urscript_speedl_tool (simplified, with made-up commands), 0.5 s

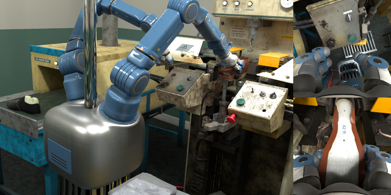R 446 273 1527, 53 63 57, 75 -3 -67, 64, tips 0 -42 115, 15 48 117, -16 42 117. L 102 255 1502, 39 86 34, 59 5 -81, 46, tips 0 34 115, 15 -34 117, -15 -35 117. Camera 1374, 1 29 96, 100 -4 0

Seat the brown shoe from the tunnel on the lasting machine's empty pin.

right: speedl(in_tool([-0.017, -0.001, 0.015, 0.00, 0.00, -0.01]), a=5)
right: rq_move(146)
right: set_thumb([0.000, 0.000, 0.000])
right: set_index([0.000, 0.000, 0.000])
right: set_middle([0.000, 0.000, 0.000])
left: speedl(in_tool([0.000, 0.000, 0.000, 0.00, 0.00, 0.00]), a=5)
left: rq_move(157)
left: set_thumb([0.000, 0.016, 0.006])
left: set_index([0.000, -0.010, 0.005])
left: set_middle([0.000, -0.010, 0.004])
